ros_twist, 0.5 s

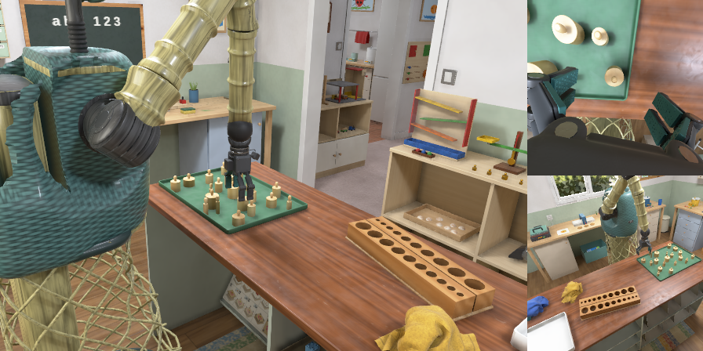R 500 -47 126, -1 -1 -100, -21 -98 1, 112. Base. Camera -284 -1191 727, 57 74 -36, 80 -60 3

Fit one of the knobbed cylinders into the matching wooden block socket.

twist: {linear: {x: 0.005, y: 0.005, z: -0.055}, angular: {x: 0.00, y: 0.00, z: -0.02}}
gripper: {position: 0.024}
cmd_vel: {linear: {x: 0.000, y: 0.000}, angular: {z: 0.000}}
